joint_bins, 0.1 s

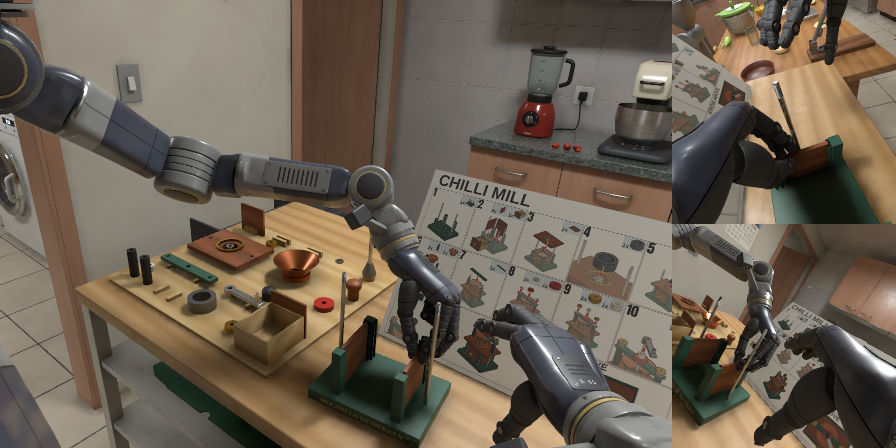R joints 37 51 -50 46 115 -81 -85, 580 -140 1034, 5 65 -75, 26 72 64, 96, tips 15 -12 123, 21 106 124, 4 106 125, -13 107 122, -28 104 102. L joints 22 55 -69 59 85 -55 -21, 571 -3 969, -23 -31 -92, -68 73 -7, 0, tips 15 -39 124, 24 -54 126, 7 -55 125, -10 -43 56, -22 -42 51. Torso joints 703. Base. Camera 269 -473 1392, 31 86 -40, 94 -33 3

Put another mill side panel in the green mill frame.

128 128 128 128 128 128 128 255 128 128 128 128 128 128 128 128 128 128 128 128 128 128 128 128 128 128 128 128 128 128 0 127 136 131 129 122 130 129 124 129 128 128 128 128 128 128 128 128 128 128
